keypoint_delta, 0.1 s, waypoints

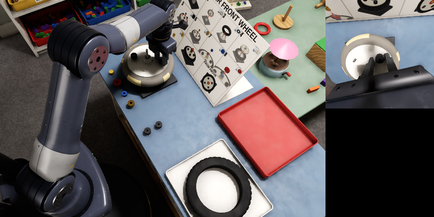R -4 738 609, -1 100 0, 66 0 -75, 34. Base. Camera 843, 0 88 47, 100 0 0

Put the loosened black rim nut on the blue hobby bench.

R501500500530501514469501488 B500500500
